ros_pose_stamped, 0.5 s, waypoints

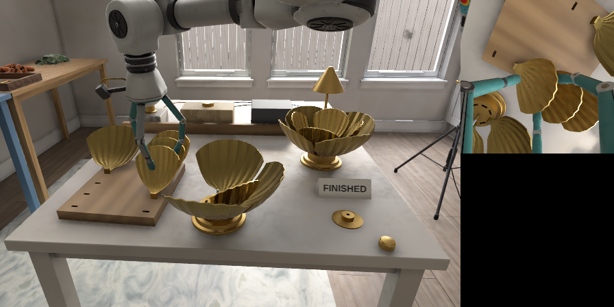R 485 -180 107, 11 -2 -99, 98 -14 11, 63, tips 0 -38 200, 33 19 200, -33 19 200. Base. Camera -160 -340 418, 90 -1 -43, -2 -100 -1
pose: {position: {x: 0.4845, y: -0.1799, z: 0.1074}, orientation: {x: 0.756, y: 0.653, z: 0.035, w: 0.042}}
gripper: {position: 0.0634}
thumb: {thumb_x: 0.0000, thumb_y: -0.0378, thumb_z: 0.1996}
index: {index_x: 0.0331, index_y: 0.0191, index_z: 0.1997}
middle: {middle_x: -0.0333, middle_y: 0.0189, middle_z: 0.1997}
base: {forward: 0.0000, left: 0.0000, turn_left: 0.000}

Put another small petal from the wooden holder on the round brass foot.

pose: {position: {x: 0.4847, y: -0.1797, z: 0.1064}, orientation: {x: 0.756, y: 0.652, z: 0.035, w: 0.043}}
gripper: {position: 0.0377}
thumb: {thumb_x: 0.0000, thumb_y: -0.0248, thumb_z: 0.1996}
index: {index_x: 0.0211, index_y: 0.0121, index_z: 0.1997}
middle: {middle_x: -0.0213, middle_y: 0.0119, middle_z: 0.1997}
base: {forward: -0.0001, left: 0.0000, turn_left: 0.000}
